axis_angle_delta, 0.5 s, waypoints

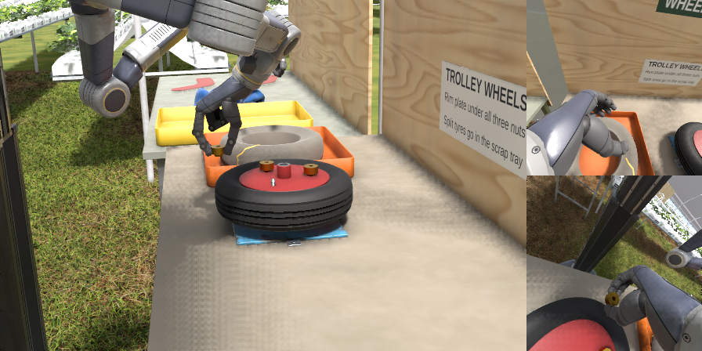R 328 -36 146, 0 0 -100, -94 33 0, 19, tips 15 29 124, 24 63 125, 5 63 125, -10 43 56, -22 42 51. L 460 311 241, 23 -64 -73, -96 -27 -6, 65, tips 15 -7 124, 21 -87 125, 4 -87 126, -13 -87 122, -28 -89 109. Base. Camera 290 -1253 457, 9 95 -29, 99 -11 -3

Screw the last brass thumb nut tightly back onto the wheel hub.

right position: 8.4 -6.8 -0.2; rotation: -0.01 0.00 1.00 21.4; gripper: 0.4; thumb: 0.2 2.9 -1.1; index: -0.2 -1.6 -0.6; middle: 0.0 -1.4 -0.6; ring: 0.0 0.0 0.0; little: 0.0 0.0 0.0
left position: 0.0 0.0 0.0; gripper: 6.5; thumb: 0.0 0.0 0.0; index: 0.0 -0.1 0.0; middle: 0.0 -0.1 0.0; ring: 0.0 0.0 0.0
base: 0.0 0.0 0.0
